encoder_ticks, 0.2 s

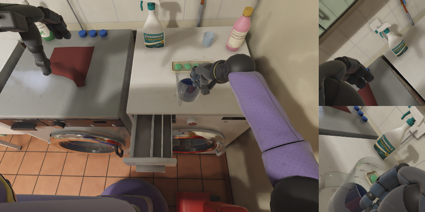R joints 37 48 -37 76 68 -52 -18, 545 -385 140, 0 0 -100, 90 44 0, 0, tips 17 33 105, 26 47 106, 7 47 106. L joints 95 8 -82 100 58 -98 88, 455 -37 398, 0 0 -100, -100 0 0, 83, tips 17 11 104, 26 -92 107, 7 -92 107. Torso joints 507. Camera 198 -274 634, 46 5 -88, 2 -100 -5
2472,2600,1624,2909,2819,1452,1840,0,17,33,105,26,47,106,7,47,106,3129,2134,1115,3188,2706,931,3050,83,17,11,104,26,-92,107,7,-92,107,507

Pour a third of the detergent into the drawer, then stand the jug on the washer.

2491,2589,1624,2863,2878,1435,1731,1,19,50,98,26,35,101,7,42,103,3130,2134,1115,3188,2706,930,3050,83,17,11,104,26,-92,107,7,-92,107,507
